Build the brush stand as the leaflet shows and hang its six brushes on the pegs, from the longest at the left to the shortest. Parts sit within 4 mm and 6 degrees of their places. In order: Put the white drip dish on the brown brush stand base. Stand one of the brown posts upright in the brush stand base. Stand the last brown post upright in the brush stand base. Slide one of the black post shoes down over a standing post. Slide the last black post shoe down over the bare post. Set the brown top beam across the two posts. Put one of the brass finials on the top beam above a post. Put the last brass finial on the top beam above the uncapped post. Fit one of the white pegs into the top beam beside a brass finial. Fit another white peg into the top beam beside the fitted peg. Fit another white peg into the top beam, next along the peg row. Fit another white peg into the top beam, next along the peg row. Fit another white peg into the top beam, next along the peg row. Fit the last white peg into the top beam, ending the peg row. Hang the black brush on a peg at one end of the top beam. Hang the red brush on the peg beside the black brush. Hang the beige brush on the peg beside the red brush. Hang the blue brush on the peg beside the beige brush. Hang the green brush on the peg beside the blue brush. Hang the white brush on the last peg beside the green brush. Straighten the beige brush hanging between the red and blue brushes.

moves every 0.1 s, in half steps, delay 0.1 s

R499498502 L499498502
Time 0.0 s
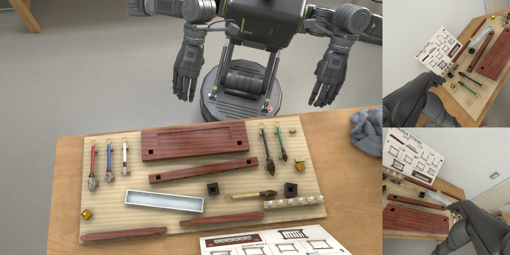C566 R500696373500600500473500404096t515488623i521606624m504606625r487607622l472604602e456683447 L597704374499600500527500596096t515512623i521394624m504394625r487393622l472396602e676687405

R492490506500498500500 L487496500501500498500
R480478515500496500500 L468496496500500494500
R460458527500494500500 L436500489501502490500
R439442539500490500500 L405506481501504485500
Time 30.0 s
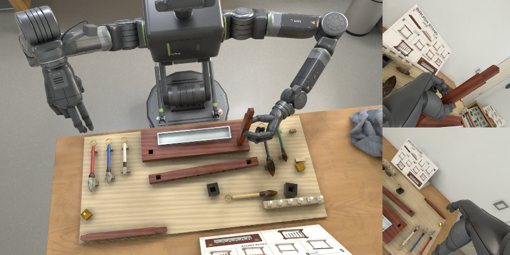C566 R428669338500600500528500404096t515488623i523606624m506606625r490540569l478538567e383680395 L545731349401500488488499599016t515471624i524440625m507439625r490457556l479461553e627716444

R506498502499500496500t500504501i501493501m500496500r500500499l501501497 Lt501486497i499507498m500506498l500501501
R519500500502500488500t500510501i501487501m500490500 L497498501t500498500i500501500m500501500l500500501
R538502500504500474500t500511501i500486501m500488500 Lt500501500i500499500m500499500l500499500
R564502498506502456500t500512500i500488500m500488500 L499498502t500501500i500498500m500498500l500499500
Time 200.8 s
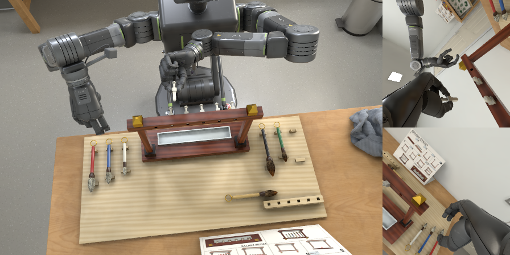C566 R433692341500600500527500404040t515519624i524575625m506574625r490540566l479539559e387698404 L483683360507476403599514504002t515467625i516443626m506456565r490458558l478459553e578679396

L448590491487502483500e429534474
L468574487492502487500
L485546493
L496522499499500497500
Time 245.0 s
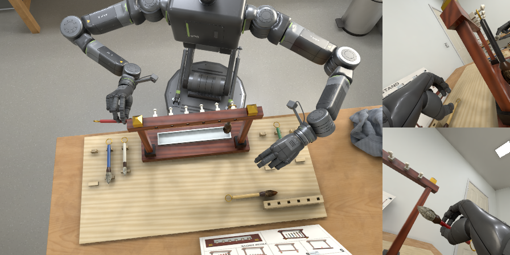C566 R440732360501526404485405474007t515538623i522560624m503560622r490540566l478539560e380733461 L557739324446581475561558554023t515472624i523434625m506434625r490460566l478461560e636727413

R603486532460498556500
R606488529465500560500
R605488527469502561500e530514441
R609490521475502563500e531504439
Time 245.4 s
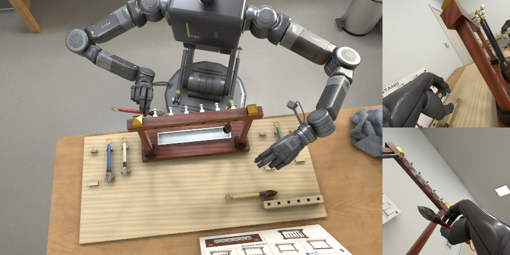C566 R460728366497501400523403498007t515538623i522560624m503560622r490540566l478539560e384739451 L557739324446581475561558554023t515472624i523434625m506434625r490460566l478461560e636727413

R608492517479500565500e530494441
R603494513484500566500e530486442
R600494510489500566500e527476444
R599496508492500567500e530464441
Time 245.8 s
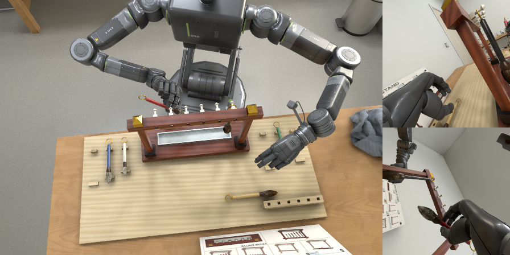C566 R481727369498487401562422509007t515538623i522560624m503560622r490540566l478539560e390739439 L557739324446580475561558554023t515472624i523434625m506434625r490460566l478461560e636727413

R596498502497498566500e535450438
R591498499501498566500e540432437
R587498493506498563500e547412435
R582498489509498562500e554394438
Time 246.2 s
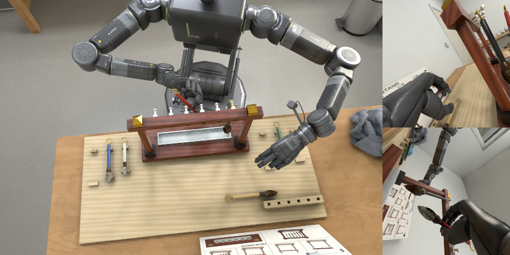C566 R499727368505486401589456510007t515538623i522560624m503560622r490540566l478539560e397731427 L557739324446580474561558554023t515472624i523434625m506434625r490460566l478461560e636727413

R572500486512498559500e558384447
R565500484512496552500e564382460
R549498487511498542500e555402474
R531498489510498528500e544428487
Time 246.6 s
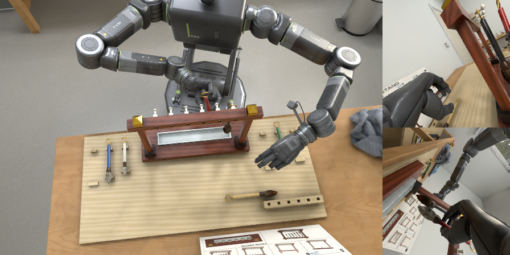C566 R514728365510496401599491510007t515538623i522560624m503560622r490540566l478539560e408710416 L557739324446580475561558554023t515472624i523434625m506434625r490460566l478461560e636727413

R514500496506500515500
hold
R499498502502500501500
hold
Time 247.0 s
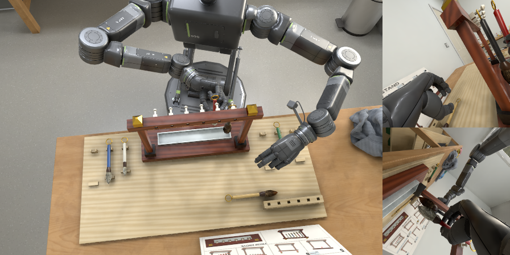C566 R517728364510500400600500510007t515538623i522560624m503560622r490540566l478539560e414700414 L557739324446580474561558554023t515472624i523434625m506434625r490460566l478461560e636727413

hold
hold
R499496497503508503500
R498496493506516506500
R501494485506516506500
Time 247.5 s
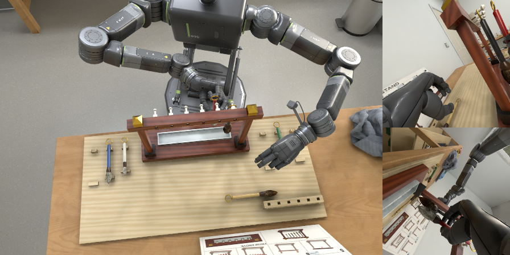C566 R517728363509501400600501509007t515538623i522560624m503560622r490540566l478539560e415699414 L557739324446580474561558554023t515472624i523434625m506434625r490460566l478461560e636727413

R502498482
R502498475
R499500477
R500502481
